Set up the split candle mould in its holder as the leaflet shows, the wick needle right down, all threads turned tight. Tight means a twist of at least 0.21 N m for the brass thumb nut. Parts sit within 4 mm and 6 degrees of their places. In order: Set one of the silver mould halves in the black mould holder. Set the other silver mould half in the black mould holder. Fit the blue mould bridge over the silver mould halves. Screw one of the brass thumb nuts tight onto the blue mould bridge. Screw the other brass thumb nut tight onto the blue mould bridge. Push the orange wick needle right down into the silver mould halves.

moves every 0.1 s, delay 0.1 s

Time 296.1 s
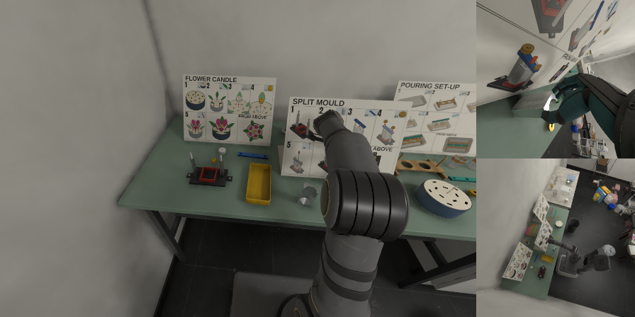C544 R590611360517594470592496539039t513517604i520570605m505567605e539551288

Rt503530490
Rt502523493i499487498m500485496
R501498500t501521495i499488499m500486497
R501486500502498501500t501521494
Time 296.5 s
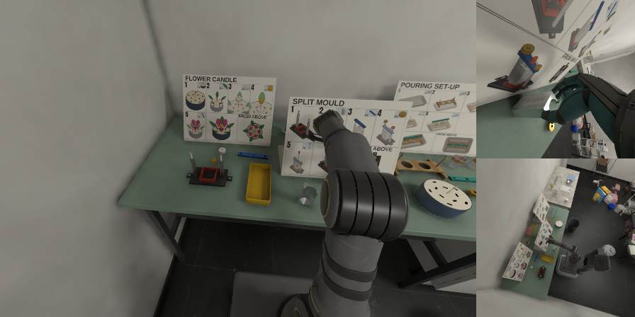C544 R590611360517594470592496539039t513516604i520569605m505567605e539551288

R501471500504495501500
R500461499507491502500t502524493i499488499m500486496
R500459498510488503500t502520494i500489498m500487496
R500460498513486504500t501513496i500490498m500491498
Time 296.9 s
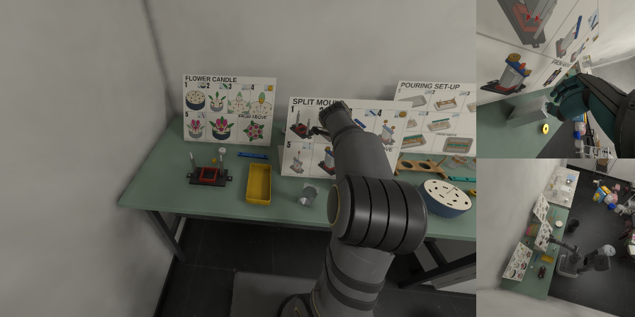C544 R590600360517596478588495546005t515538599i519557604m505553602e540549281

R501461498514485504500t498486506i501502501m500504503
R501473498511489502500t498488507i501500502m500502504
R501486499t498490506i501501502m500501503
Rt499500502i500497501
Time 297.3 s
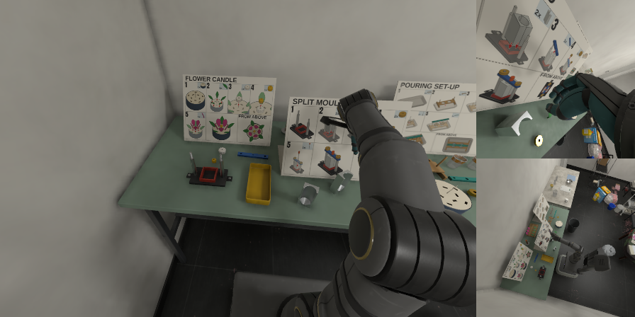C544 R590590360516598493581491557012t513529604i520556605m505553605e541546271

Rt500505500i500495500m500495500
Rt500506500i500494500m500495500
Rt500506500i500494500
Rt500499500i500498500m500501500
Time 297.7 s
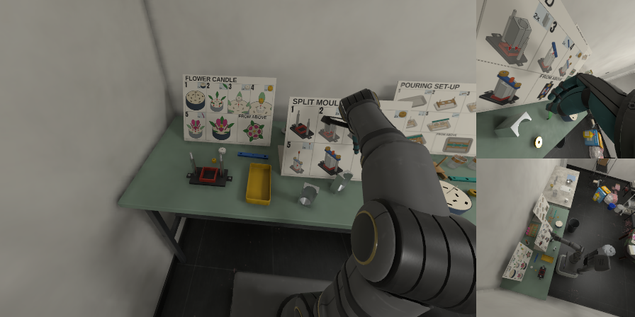C544 R590590360516599494581490557001t513535605i520550606m505548605e541546271

R499504499498502500500t500489500i500506500m500508500
R496509498494505499500t500482499i500512499m500513500
R493515497491508498500t500479500i500517500m500517500
R491518497489511498500t500479500i500518500m500518500
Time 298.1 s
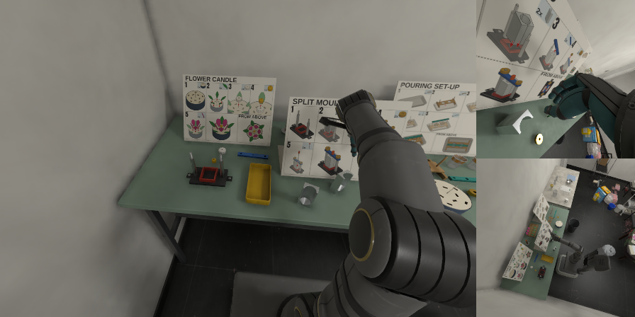C544 R589592360516598489583492555020t513524605i520556605m505557605e541546272

R491520497489511498500t500480500i500519500m500519500
R492520497489510498500t500484500i500515500m500515500
R494519497491507498500
R496517498494505498500
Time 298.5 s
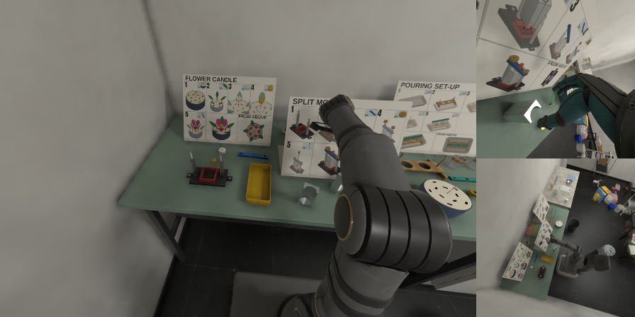C544 R586599358517595474590496544066t512500605i520579606m505579605e539548280

R498513499497503499500
hold
hold
hold
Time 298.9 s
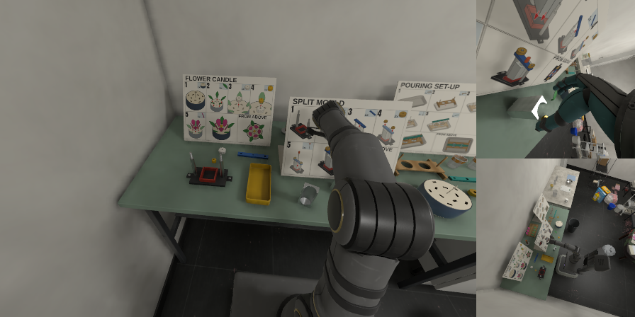C544 R586602357517594471591497542069t512498605i520580606m505580605e539549281

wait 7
R502508498t500503500i500497500m500496500
R504515496i500496500m500495500
R505521494t500503500m500495500
R505521494t500503500i500496500m500495500
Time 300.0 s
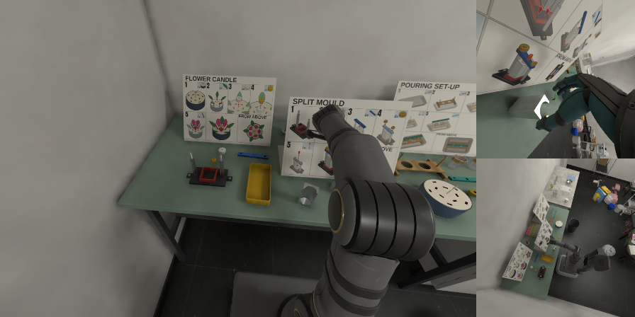C544 R586607356517594471591497542062t513501605i520576606m505576605e539549281

R504520494t500503500m500495500
R503517495t500503500i500496500m500495500
R502511496t500503500i500497500m500495500
Rt500503500i500496500m500495500
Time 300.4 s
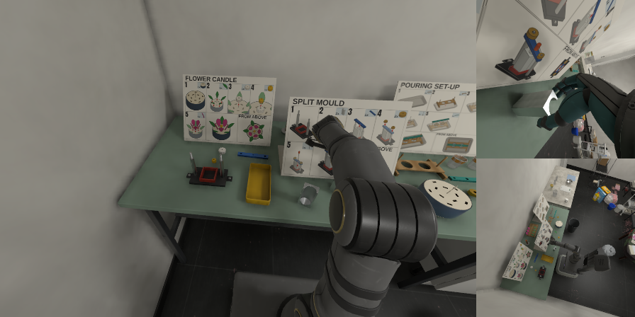C544 R587613354517594471591497542054t513504605i520572606m505570605e539549281

Rt500503500i500496500m501500500
Rt500503500i500496500m500501500
Rt500503500i500496500
Rt500503500i500499500m500501500
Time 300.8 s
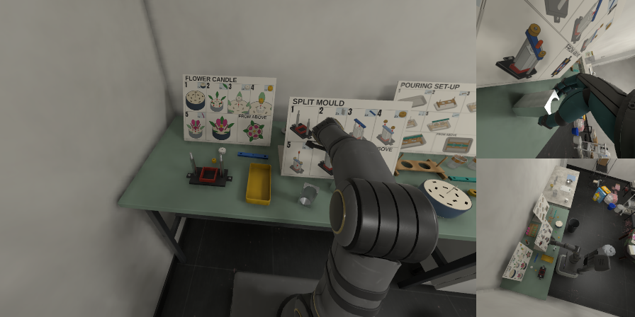C544 R587613354517594471591497542049t513508605i520568606m505570605e539549281

Rt500503500i500501500
Rt500503500i500501500
Rt500504500
hold
Rt500504500
